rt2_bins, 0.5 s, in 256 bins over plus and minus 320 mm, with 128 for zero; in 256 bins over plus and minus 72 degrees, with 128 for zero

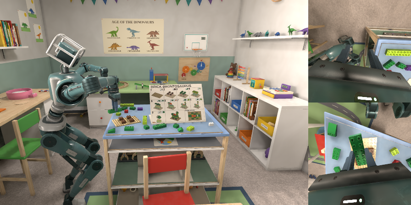R 326 -247 131, 0 -2 -100, -21 98 -2, 30. L 328 251 132, -1 1 -100, 87 -49 -1, 54. Base. Camera 115 -1513 584, 36 88 -31, 93 -38 0

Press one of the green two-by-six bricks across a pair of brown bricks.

0 144 131 123 128 129 180 254 128 128 128 128 128 128 129 128 128 128
